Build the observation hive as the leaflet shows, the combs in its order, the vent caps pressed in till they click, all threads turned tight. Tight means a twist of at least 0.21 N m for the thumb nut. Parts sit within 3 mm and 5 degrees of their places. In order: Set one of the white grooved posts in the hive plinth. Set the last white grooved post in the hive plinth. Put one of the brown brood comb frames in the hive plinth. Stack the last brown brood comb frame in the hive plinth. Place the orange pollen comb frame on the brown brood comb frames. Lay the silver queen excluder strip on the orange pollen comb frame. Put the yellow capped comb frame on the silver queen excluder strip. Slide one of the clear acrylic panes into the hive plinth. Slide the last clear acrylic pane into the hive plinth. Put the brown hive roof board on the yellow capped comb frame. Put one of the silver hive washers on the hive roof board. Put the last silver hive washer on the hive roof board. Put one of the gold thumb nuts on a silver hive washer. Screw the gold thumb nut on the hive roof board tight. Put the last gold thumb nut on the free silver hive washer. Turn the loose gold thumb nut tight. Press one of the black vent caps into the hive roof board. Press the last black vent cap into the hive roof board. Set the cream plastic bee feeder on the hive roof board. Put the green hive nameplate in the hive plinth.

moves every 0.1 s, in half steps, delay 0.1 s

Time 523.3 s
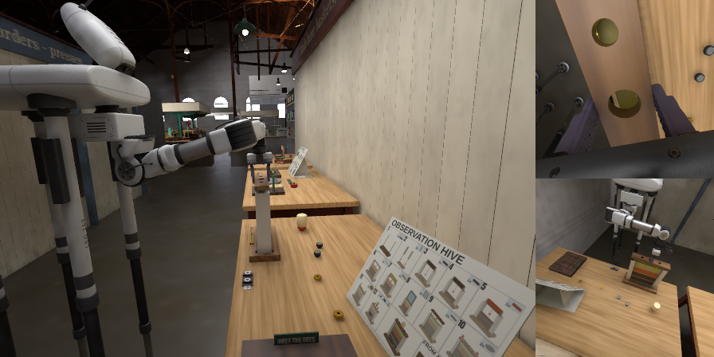C511 R493565560503600499600498504058e480508471

R492500500
hold
R494502498
R494506498502500502500
R494510500
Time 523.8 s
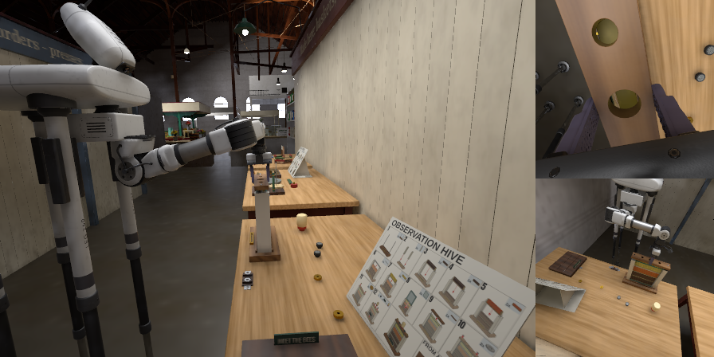C511 R492565560503600499600497504058e480509471

R496510500
R496510498
R496510498
R496510498
R496510498
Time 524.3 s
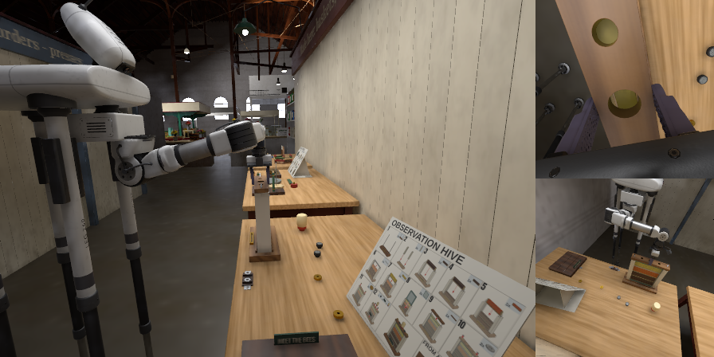C511 R492567560502600500600498504058e481510470

R500498500500500500500
R498498500
hold
hold
hold
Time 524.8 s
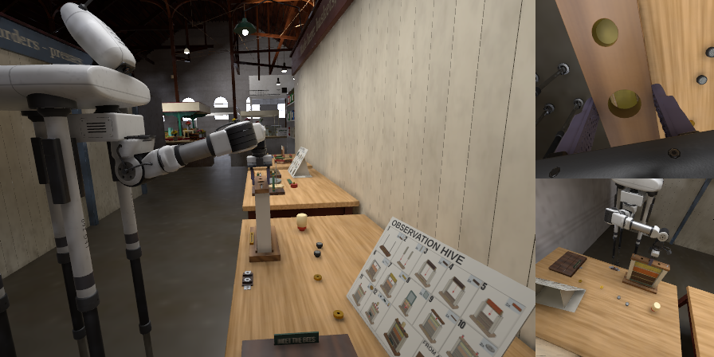C511 R492567560503600500600497504058e481510470

hold
R500498500500500500500
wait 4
R496500500500500500523
hold
hold
hold
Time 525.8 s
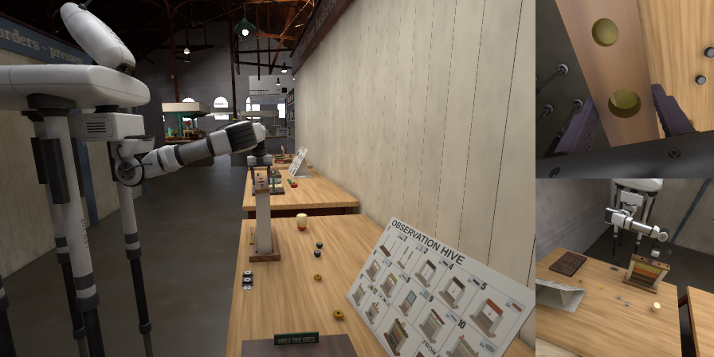C511 R493567560503600500600497504058e481510471

hold
hold
hold
hold
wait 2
R496476500500500502500
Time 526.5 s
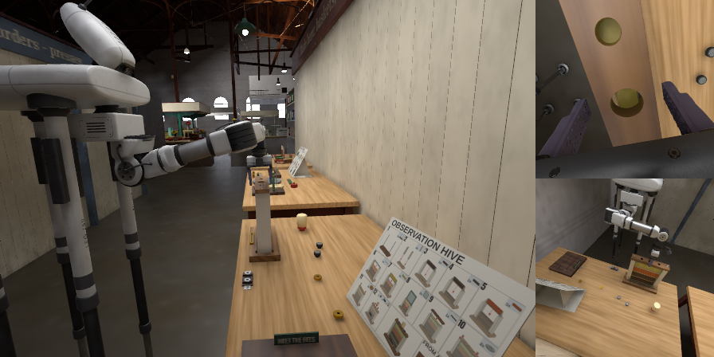C511 R492567560503600500600497504081e481510470

R494450498500500502497
R496426488498506500500
R497418474498516500500
R490444444500536500500
R483480413500554500485
